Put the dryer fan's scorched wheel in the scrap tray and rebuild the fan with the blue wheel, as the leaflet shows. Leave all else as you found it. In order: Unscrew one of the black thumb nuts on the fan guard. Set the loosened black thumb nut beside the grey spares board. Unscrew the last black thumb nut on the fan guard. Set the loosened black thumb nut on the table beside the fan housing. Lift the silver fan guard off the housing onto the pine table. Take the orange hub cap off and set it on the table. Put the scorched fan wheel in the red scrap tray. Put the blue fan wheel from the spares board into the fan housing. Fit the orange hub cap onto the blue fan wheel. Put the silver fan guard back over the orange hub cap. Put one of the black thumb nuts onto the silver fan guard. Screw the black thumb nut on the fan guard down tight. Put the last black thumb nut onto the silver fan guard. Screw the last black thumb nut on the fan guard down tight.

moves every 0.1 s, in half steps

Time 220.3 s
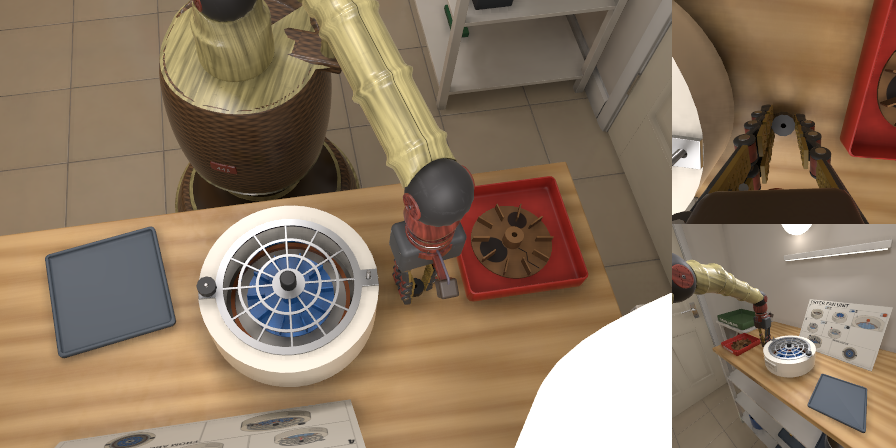C562 R530747354500600500596500529025e480648441

R499422504
R497418503
R491418501
R482424503500502500500
R463432503500506500500
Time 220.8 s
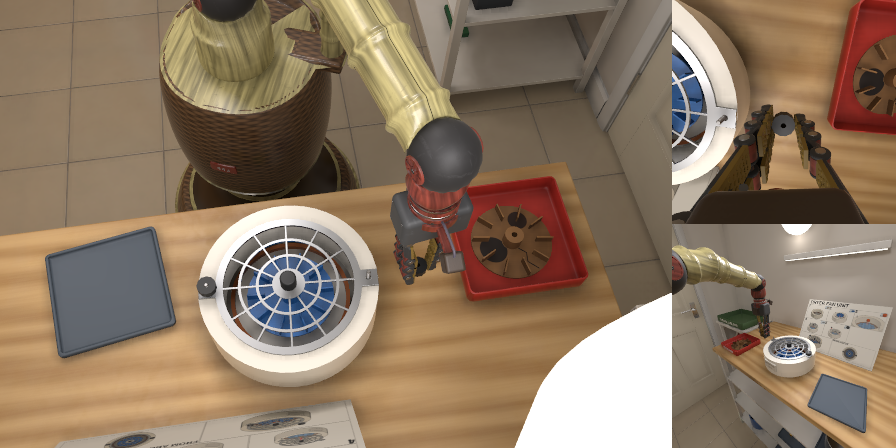C562 R528728354500600500596500528024e477643445

R444440506500508500500
R429454506500510500500
R427470505500510500500
R442494505502508501500
R461510503501506502500
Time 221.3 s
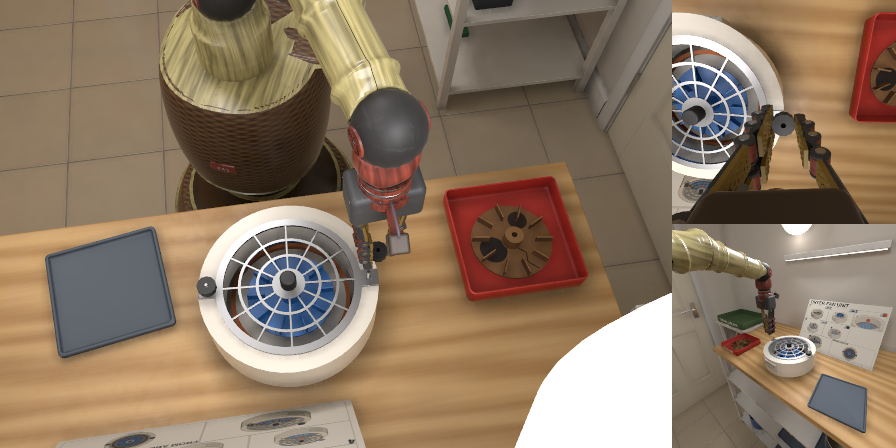C562 R512719355501600500598499521024e469638450

R482518503499504502500
R495516503
R499506504
hold
R497496503
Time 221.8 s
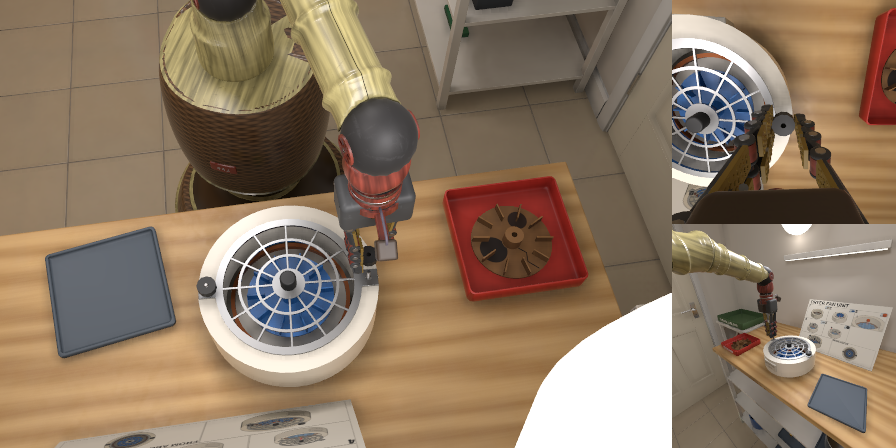C562 R510722355500600500598500519024e468638450

hold
hold
R498498499
R499498496
R500500494
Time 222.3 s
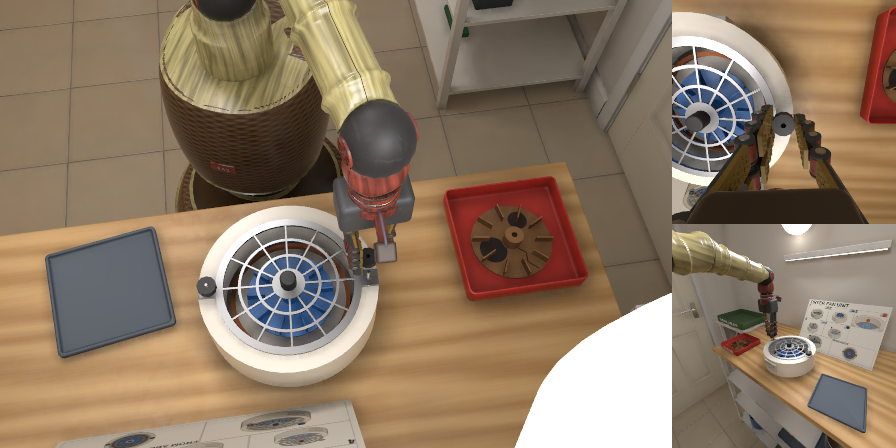C562 R510722354500600500598500519024e468638450

R500500494
R498500493
R499498491
R499498491500502500500
R500500494
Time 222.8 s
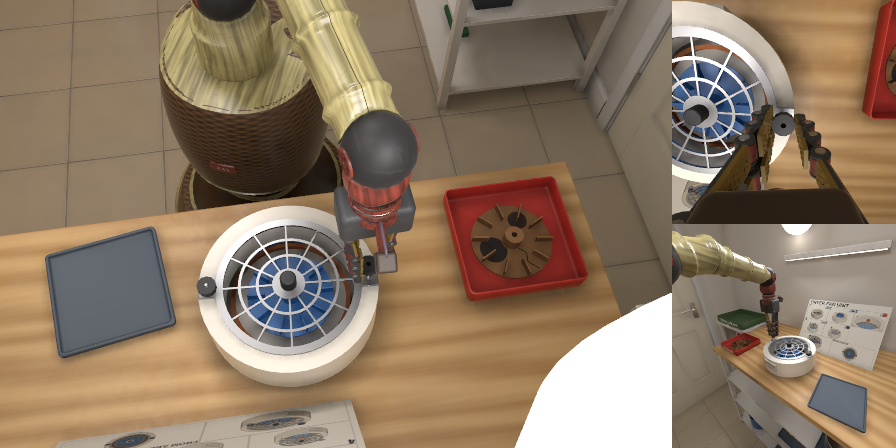C562 R510723352500600500598500518024e469640447

R499504498
R499506502
R499506504
R499506504
R499508504
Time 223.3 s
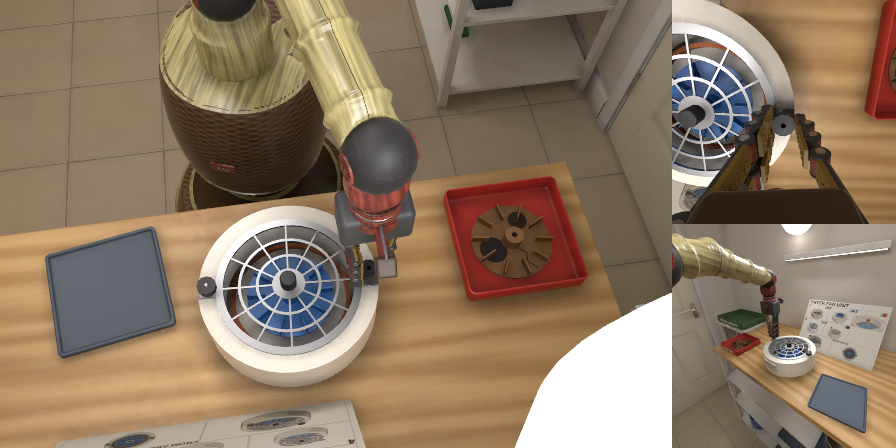C562 R511726351500600500598500518024e469640446

R498508501
R498508501
R499508502
R499506504
R499504504
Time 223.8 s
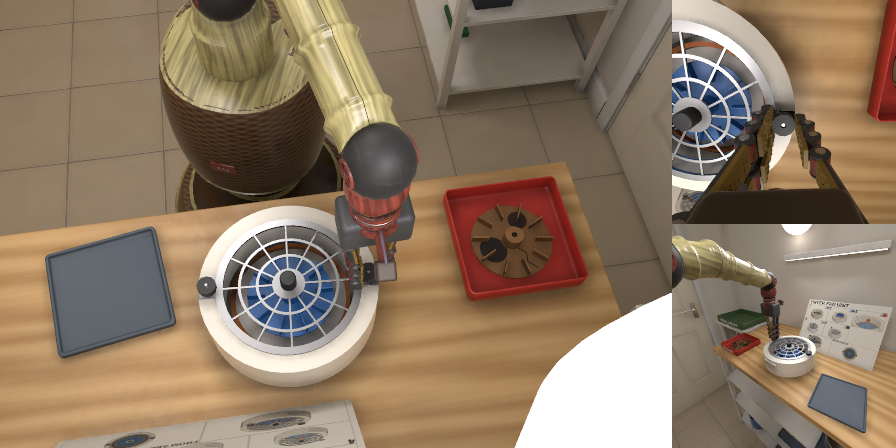C562 R511728351500600500598500518024e469641446

hold
R499506504
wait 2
R497502503
R497500503500508500500
R497498503500546500500
R497498503500588500500
R497498503500612500500
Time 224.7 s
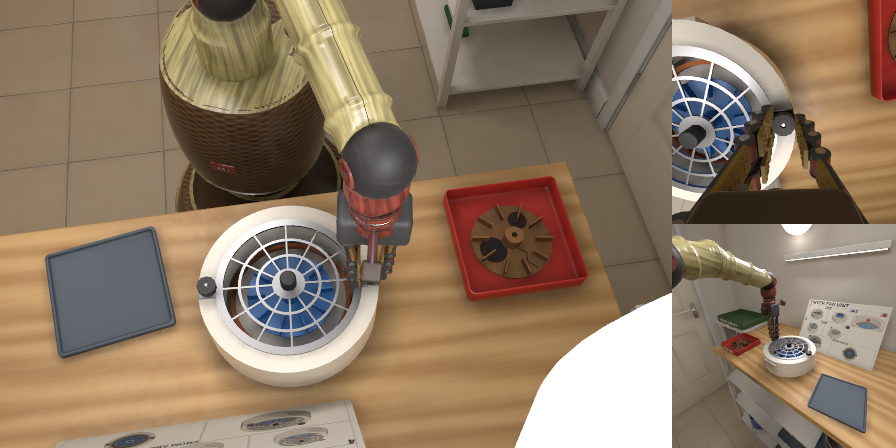C562 R511728351500600500599500487024e469641446

R497498503500616500500
R497498503501618498500
R497498503501618498500
R497498503500616500500
R496498505500616500500
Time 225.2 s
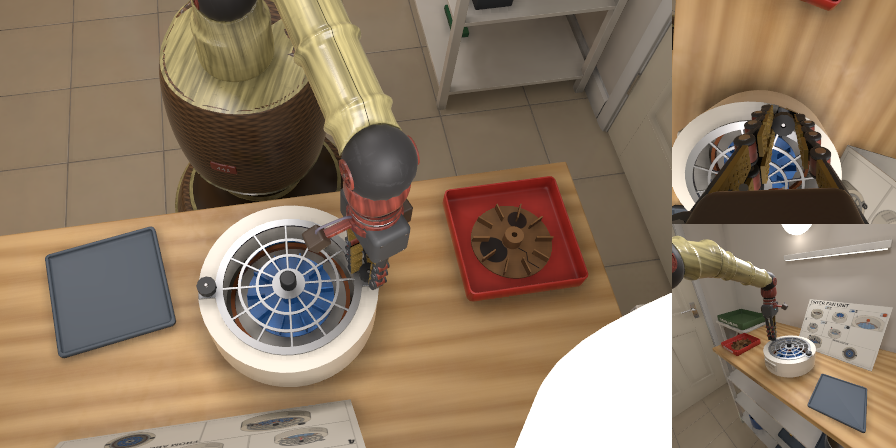C562 R511728351500600500539500408024e469641446

R496498505500618500500
R496498505500618500500
R498498506501616498500
R498498506501616498500
R498498506500616500500
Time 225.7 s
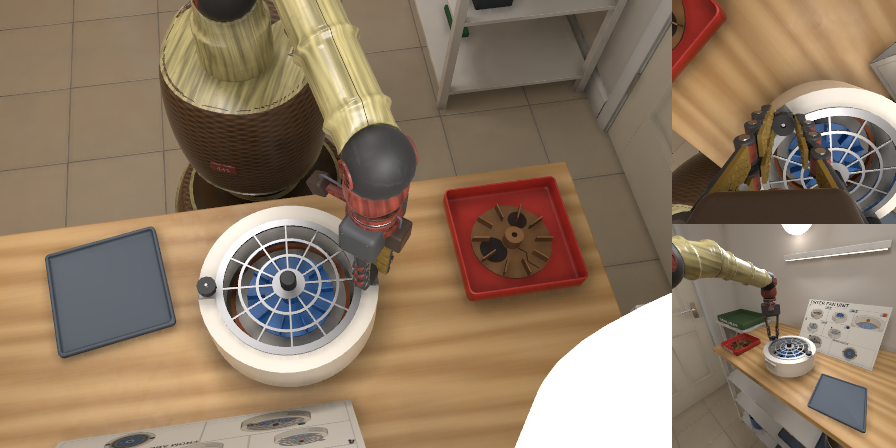C562 R511728351500600500440500420024e469641446

R498498506502618501500
R498498506502618499500
R498498506501616498500
R500498506501616498500
R500498506501618498500
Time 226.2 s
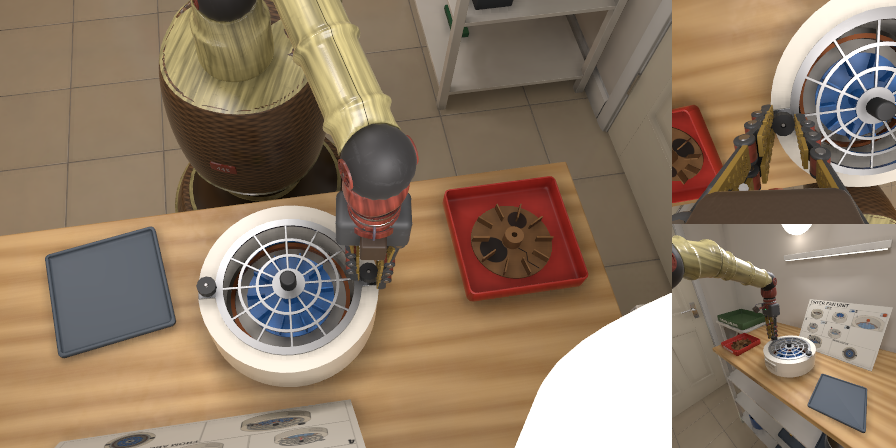C562 R510728351500600499401500512024e469641446

R500498506501618498500
R501498504501616498500
R501498504501616498500
R501498504501616498500
R501498504501616498500
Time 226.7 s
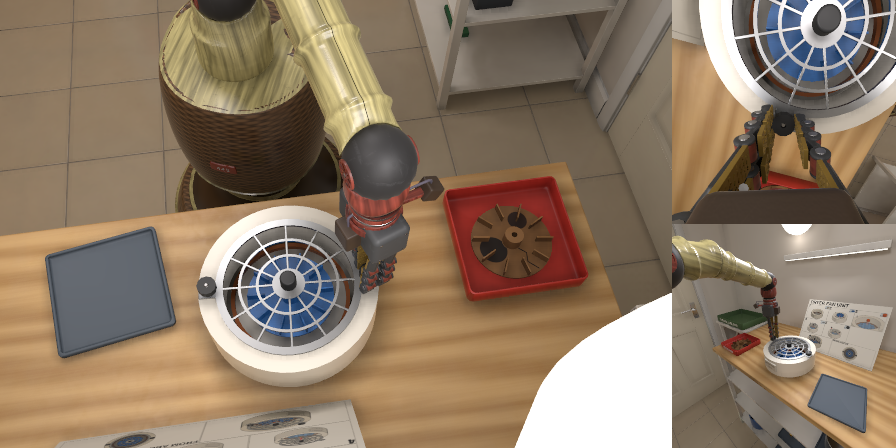C562 R510728351499600500461500592024e470641446

R501498504501610498511
R501498504501572498500
hold
hold
R499498502
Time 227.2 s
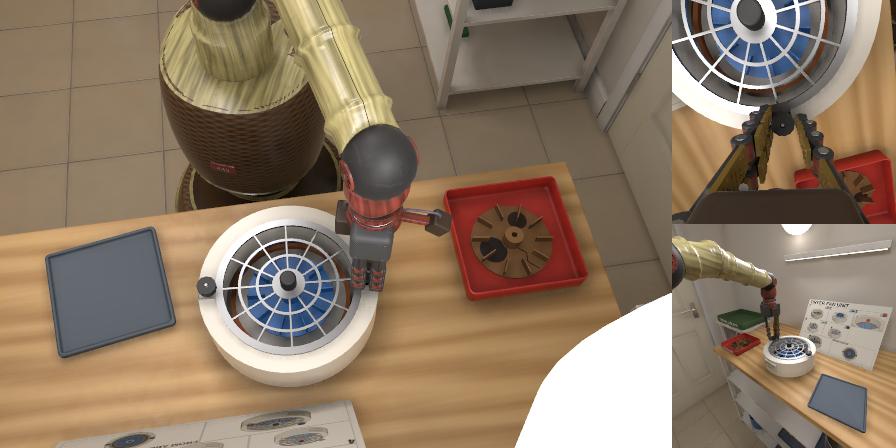C562 R511728351500600501512500599032e470641446

R498496501498500499500
R498496501498494499500
R499496504500454500500
R499496504500410500500
R499496502500388500500
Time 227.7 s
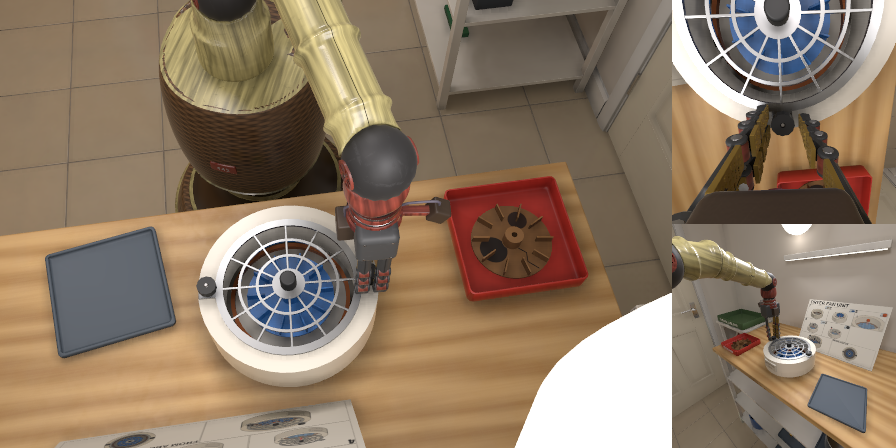C562 R511728351500600500480500598035e469641446

R498496501500384500500
R498496501500384500500
R499496504500384500500
R499496504500384500500
R499496504500384500500
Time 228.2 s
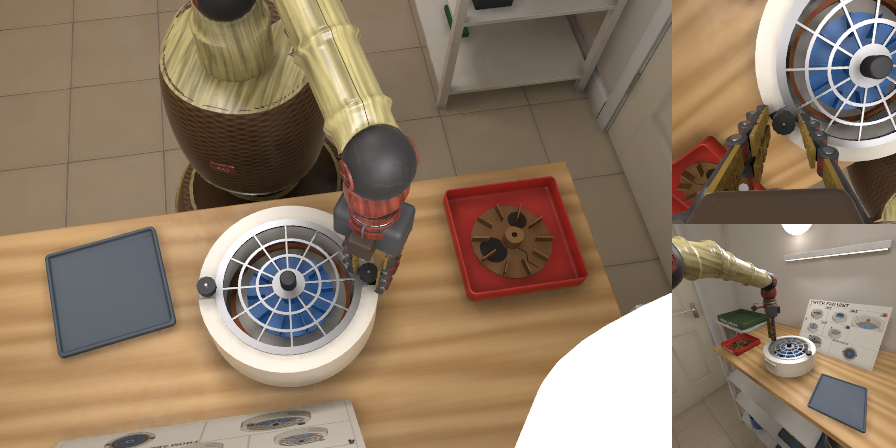C562 R511728351500600500405500533035e469641446

R498496501500384500500
R498496501498384499500
R499496502498384499500
R499496504500384500500
R499496504500384500500
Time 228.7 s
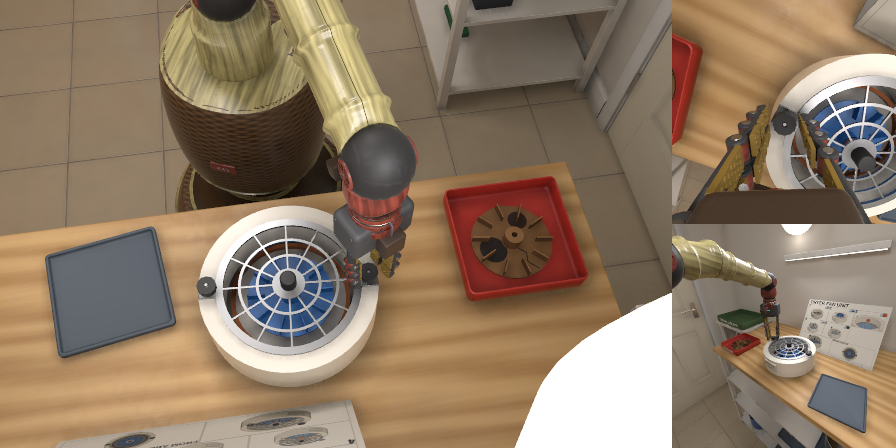C562 R511728351500600500424500435036e469641446

R498498501500384500500
R498496501498384499500
R499496502498384499500
R499496504500384500500
R499496504499384502500
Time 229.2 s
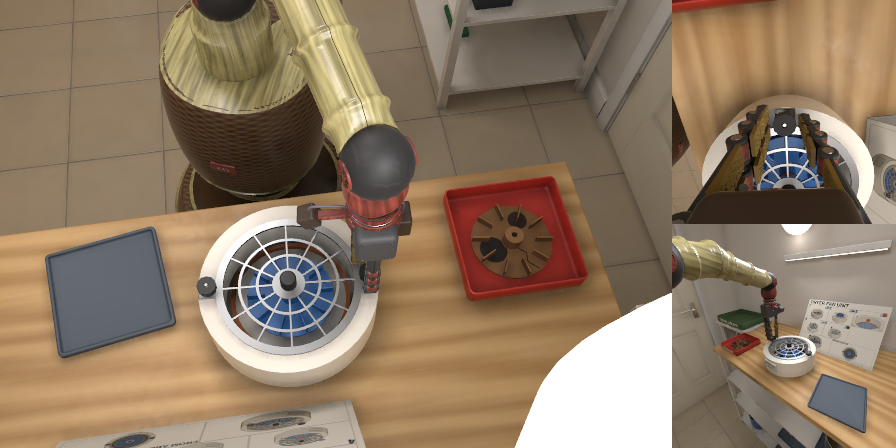C562 R510728351500600500519500402036e469641446

R499496502498384501500
R499496502498384499500
R497496503500384500500
R497496503500384500500
R499496502500386500500
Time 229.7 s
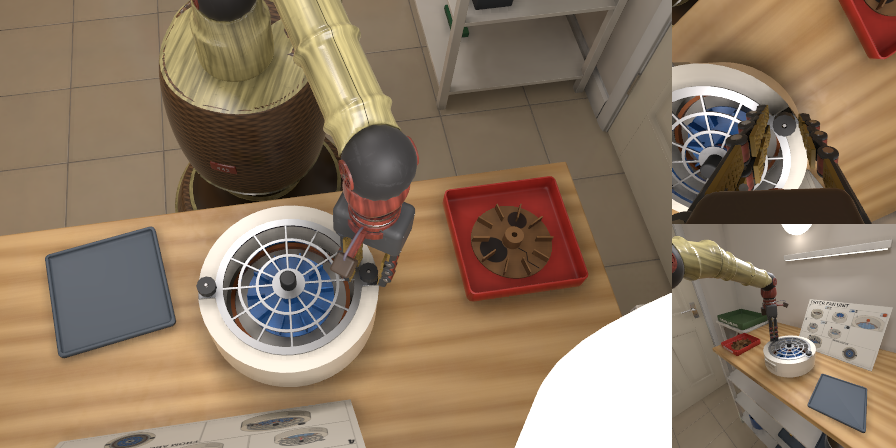C562 R510728351500600500594500467036e469641446

R499496504500394500483
R499496504500432500500
R499496504498470499500
hold
hold
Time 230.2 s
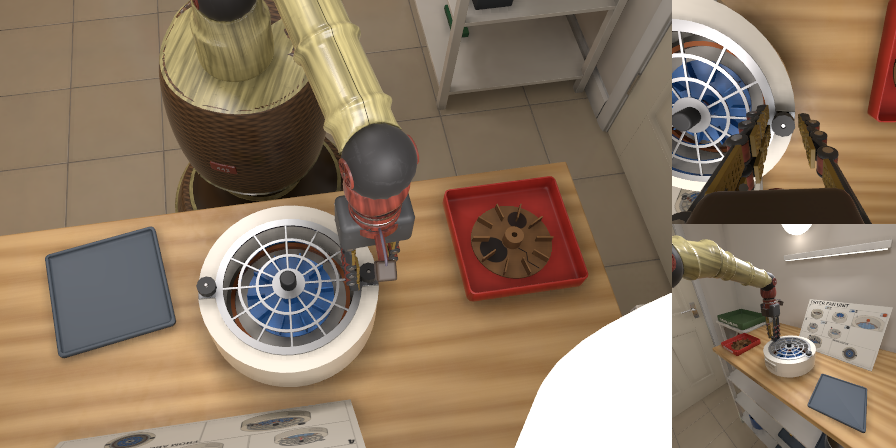C562 R511728351500600500598500519033e469640446

hold
hold
hold
hold
R499496502501546498492
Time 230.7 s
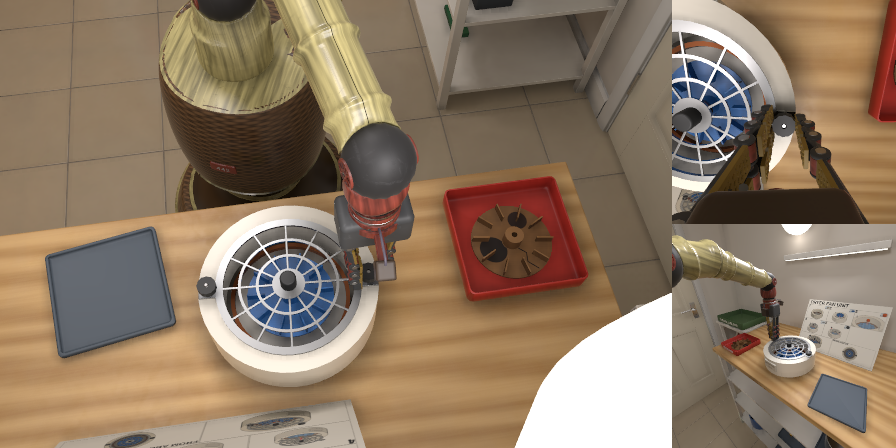C562 R510728351500600500598500518025e469640446

R499498502501594498500
R499498502500616500500
R499496502501616498500
R498496501501616498500
R498496501501616498500
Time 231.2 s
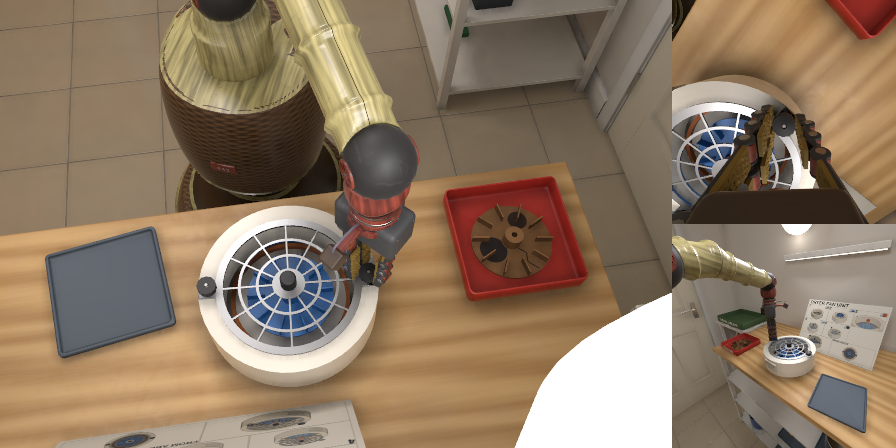C562 R511728351500600500573500431025e470641446

R497498503501616498500
R497498503500616500500
R497496503500616500500
R497496503501616498500
R496496505501616498500
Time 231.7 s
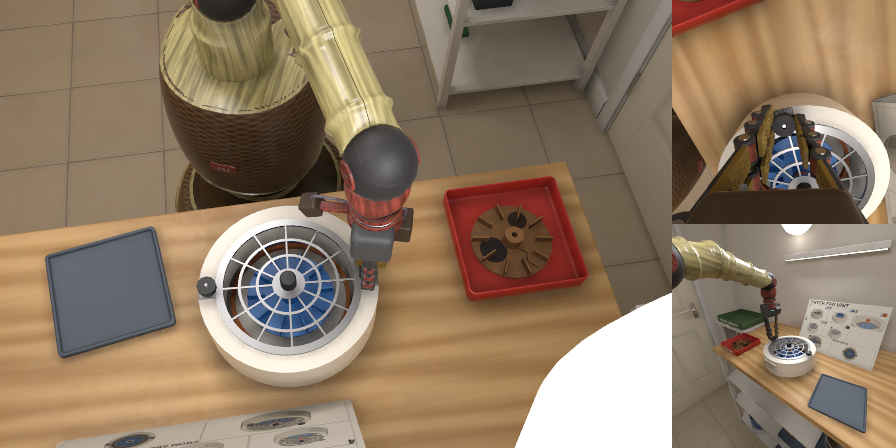C562 R511728351500600500477500403024e469641446

R496496505500616500500
R496498505500616500500
R496498505500618500500
R498498506502618501500
R498496506502616501500
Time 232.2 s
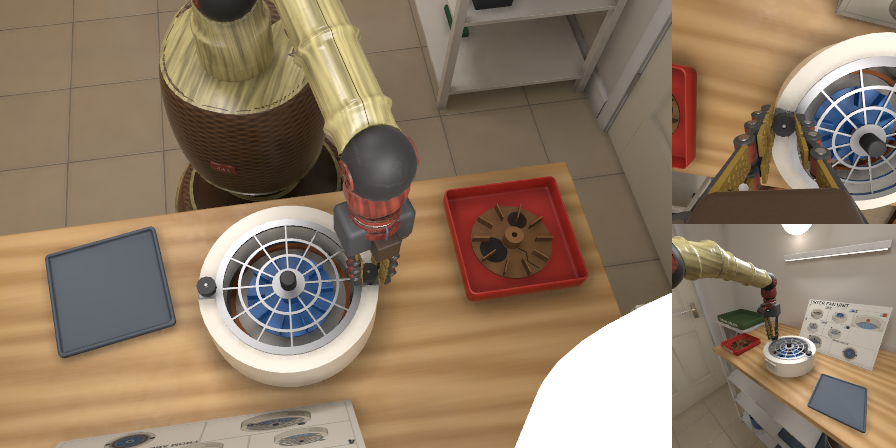C562 R511728351500600500404500472024e469641446

R498496506501616498500
R498496506501616498500
R498498506501616498500
R500498506501616498500
R500496506501616498500
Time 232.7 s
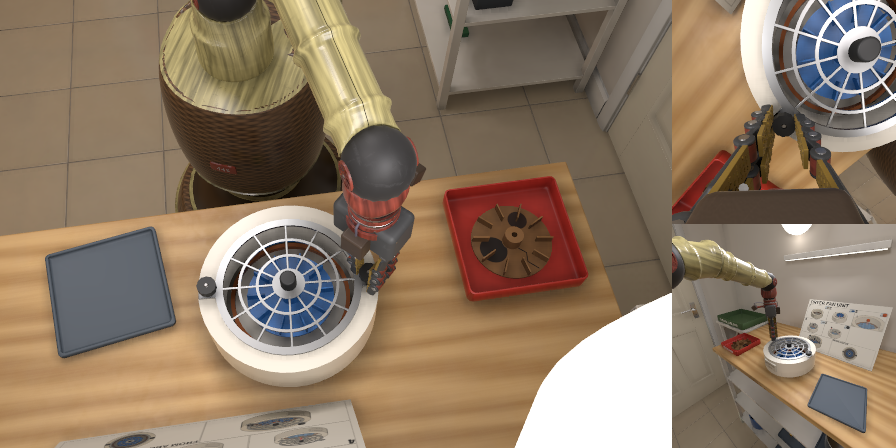C562 R510728351500600500427500568024e469641446

R500496506501616498500
R500496506501616498500
R501496504501608498511
R501496504501570498500
R501496504501528498500
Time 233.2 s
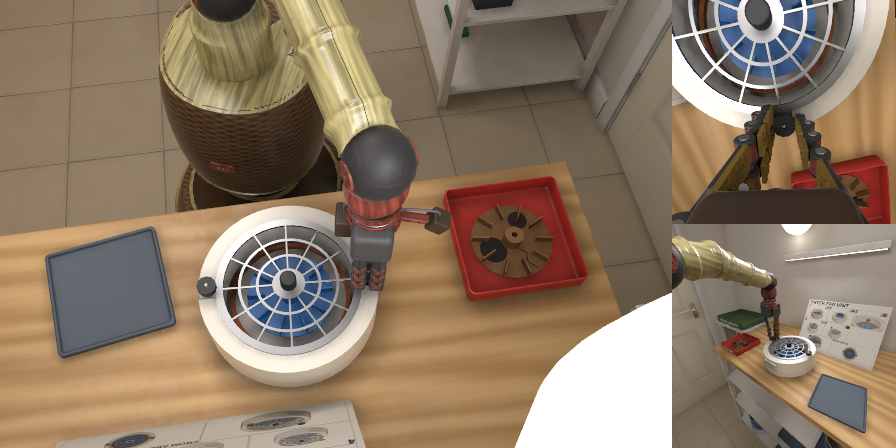C562 R510728351499600500510500599024e470641446

hold
hold
hold
R498498501498492499500
R499498502498454499500
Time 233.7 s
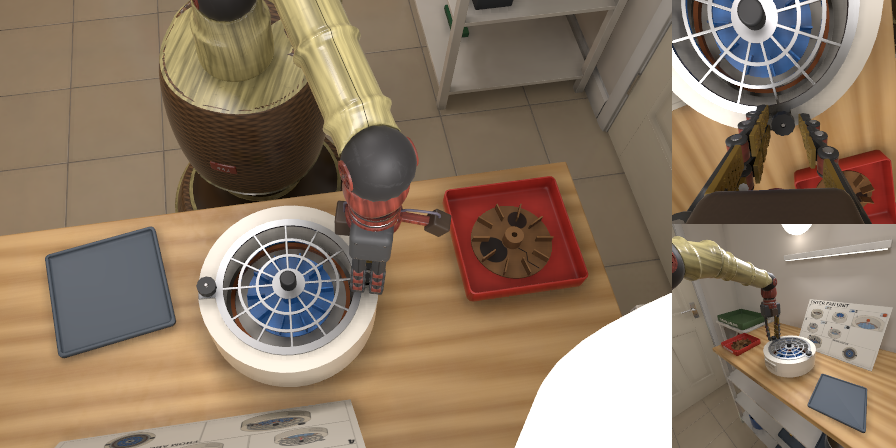C562 R510729351500600500510500599036e469641446

R499496504500412500500
R499496504500388500500
R498496501500384500500
R497496503500384500500
R499496504500384500500
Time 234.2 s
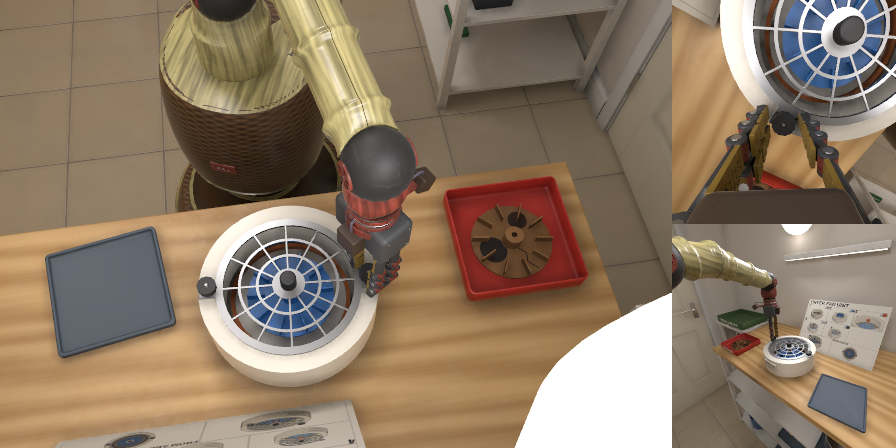C562 R510728351500600500427500568036e469641446

R499496504500384500500
R499496502498384499500
R498496501498384499500
R497496503500384500500
R499496504499384502500
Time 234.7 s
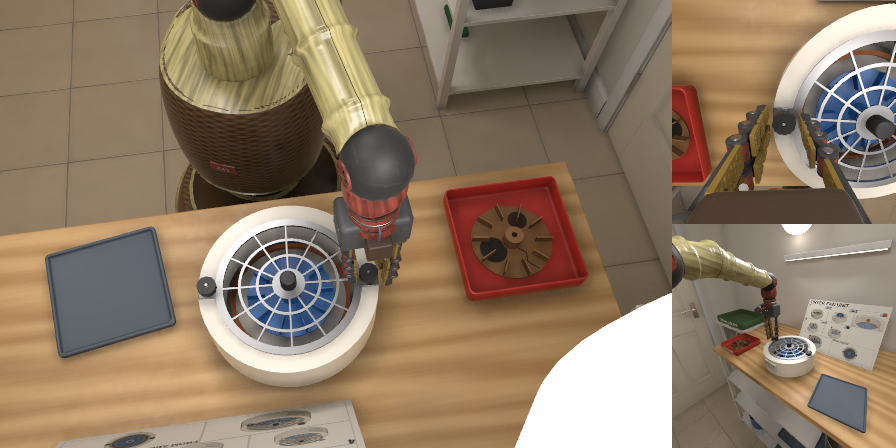C562 R510728351500600500404500471036e469641446

R499498502499384502500
R499498502500384500500
R499496502500384500500
R498494501498384499500
R499496504498384499500
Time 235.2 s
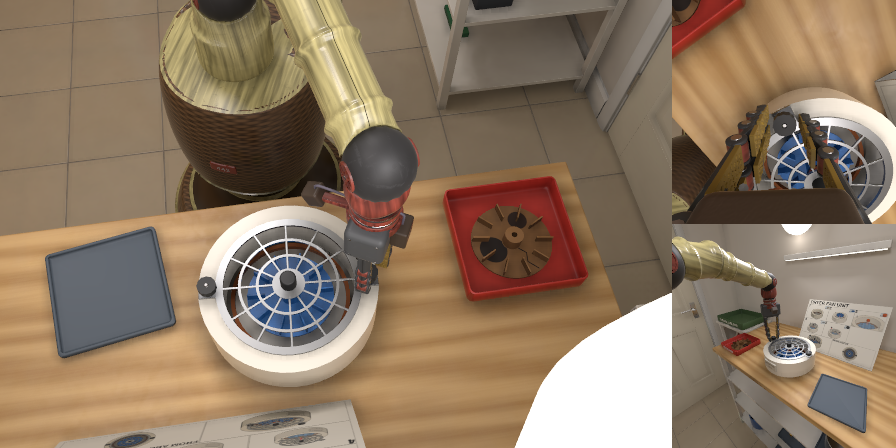C562 R511728351500600500477500403036e470641446

R499496504500384500500
R499496502500384500500
R499496502500384500500
R497498503500384500500
R497496503498384499500
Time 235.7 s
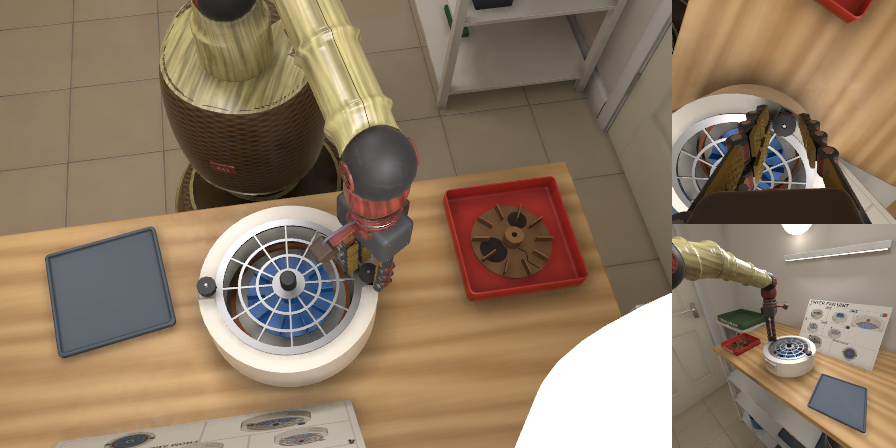C562 R511729351500600500573501431036e470641446

R498496501498384499500
R499496502500386500500
R499496504500394500483
R499496504500430500500
R499496504498470499500
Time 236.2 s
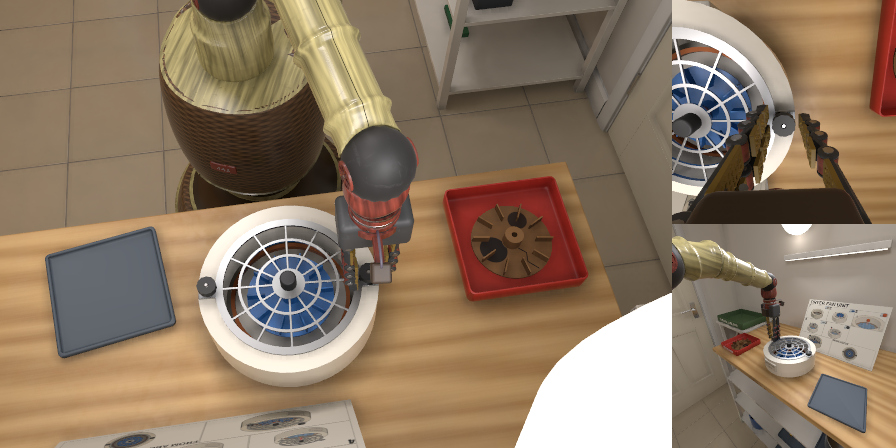C562 R510729351500600500599500515035e469641446

hold
hold
hold
hold
R498496501500500500492
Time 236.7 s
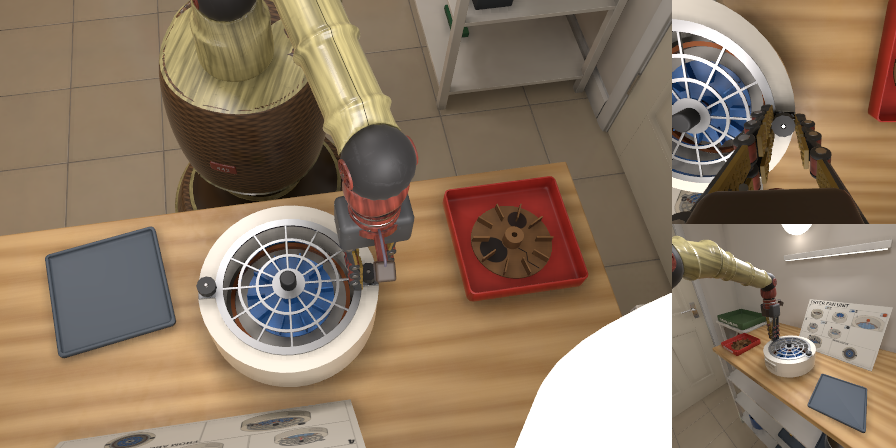C562 R511729351500600500598500518025e469641446

hold
hold
R498496501500546500500
R499496502500592500500
R498496501500614500500
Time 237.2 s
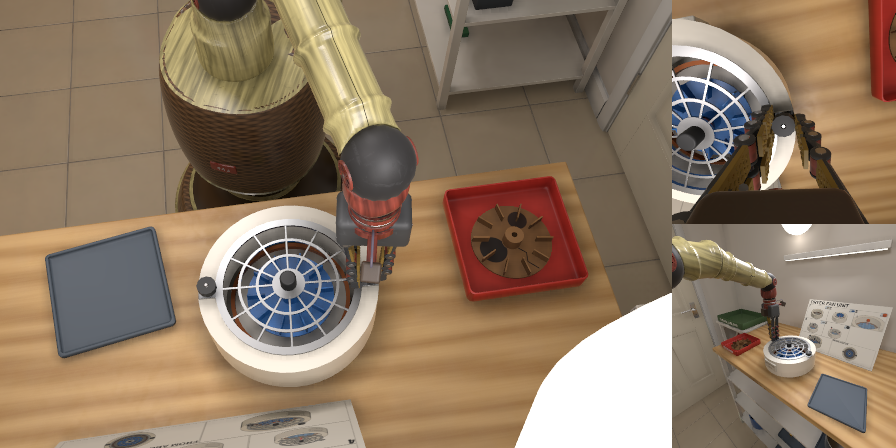C562 R511729351500600500599500487025e469641446

R497496503500616500500
R497496503500616500500
R497496503500616500500
R497496503500618500500
R497496503501618498500
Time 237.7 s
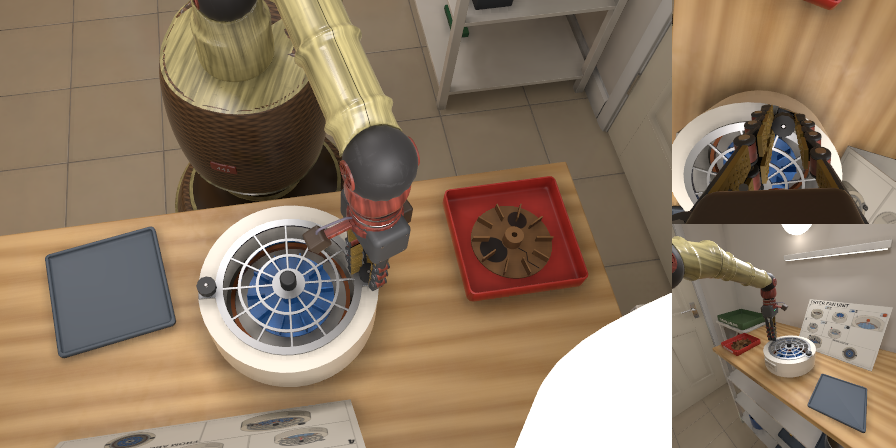C562 R511729351500600500538500408025e470641446

R496496505501616498500
R496496505500616500500
R496496505502616501500
R498496506502616501500
R498496506500616500500
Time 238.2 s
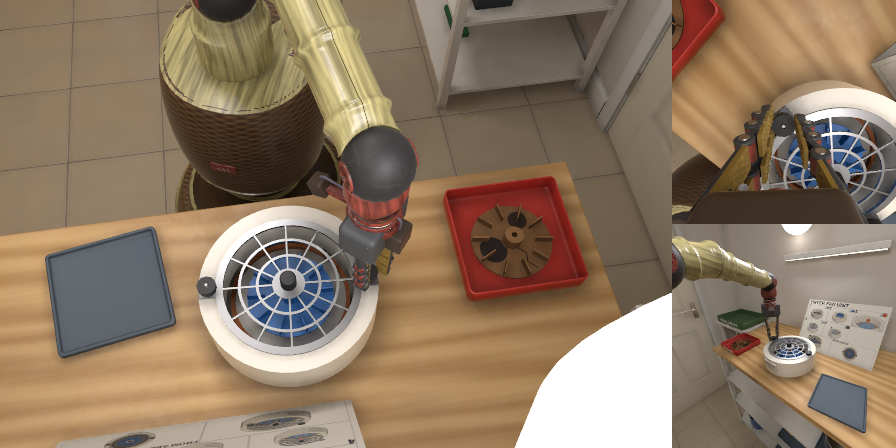C562 R511729351500600500439500421025e469641446

R498496506500616500500
R498496506501616498500
R498496506502616499500
R500496506502616499500
R500496506502616499500
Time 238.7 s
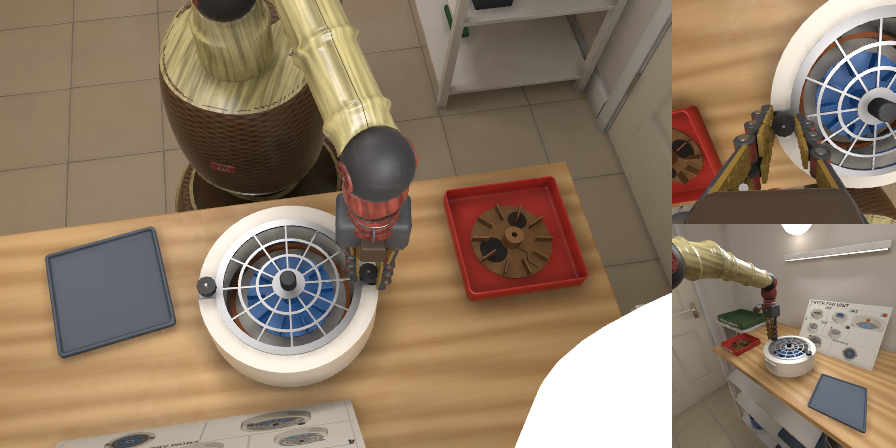C562 R510729351500600500401500512025e469641446

R500496506500616500500
R500496506501616498500
R501496504501616498500
R501496504501616498500
R501496504501616498500
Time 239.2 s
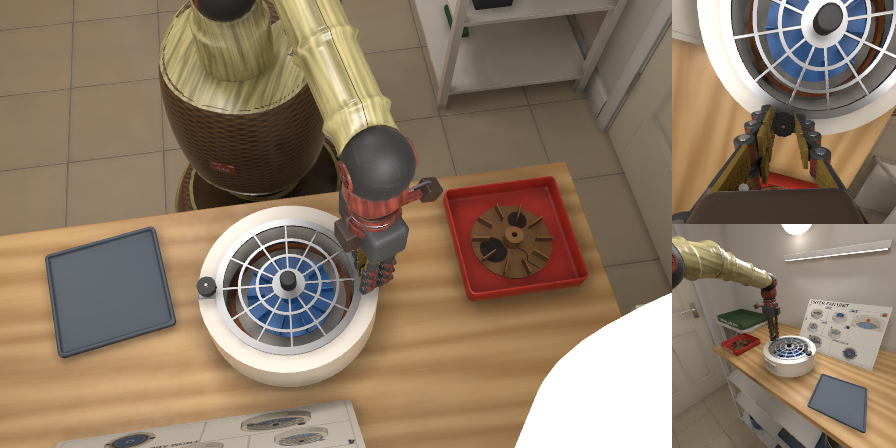C562 R510729351500600500461500592025e469641446

R501496504501610498511
R501496504501570498500
R501496502500528500500
hold
hold
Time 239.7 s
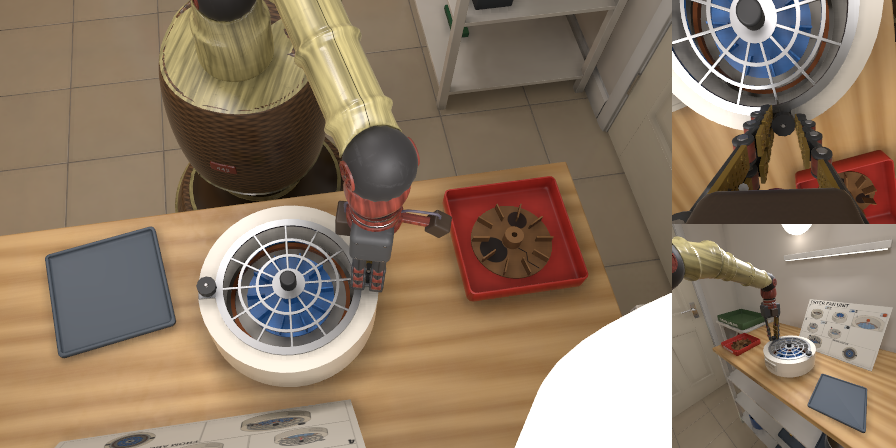C562 R511729351499600500513500599029e470641446

R497496503
R497496503501492498500
R497496503501452498500
R499496502500410500500
R499496502498388499500
